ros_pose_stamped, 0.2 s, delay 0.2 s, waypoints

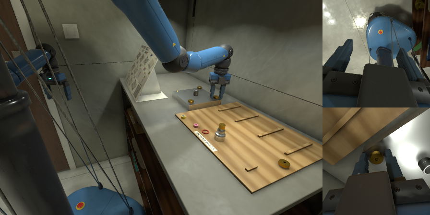R 544 -511 50, 0 0 -100, -28 96 0, 38. L 243 260 46, 0 0 -100, 25 -97 0, 94. Base. Camera -293 -485 377, 84 29 -46, 33 -94 1
right_pose: {position: {x: 0.5443, y: -0.5114, z: 0.0503}, orientation: {x: 0.141, y: -0.990, z: 0.001, w: 0.000}}
right_gripper: {position: 0.0376}
left_pose: {position: {x: 0.2426, y: 0.2603, z: 0.0458}, orientation: {x: -0.992, y: -0.124, z: 0.001, w: 0.001}}
left_gripper: {position: 0.0940}
base: {forward: 0.0000, left: 0.0000, turn_left: 0.000}

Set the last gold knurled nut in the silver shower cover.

right_pose: {position: {x: 0.5443, y: -0.5114, z: 0.0603}, orientation: {x: 0.138, y: -0.990, z: 0.000, w: 0.001}}
left_pose: {position: {x: 0.2424, y: 0.2603, z: 0.0448}, orientation: {x: -0.993, y: -0.121, z: -0.001, w: 0.002}}
base: {forward: 0.0003, left: 0.0001, turn_left: 0.001}
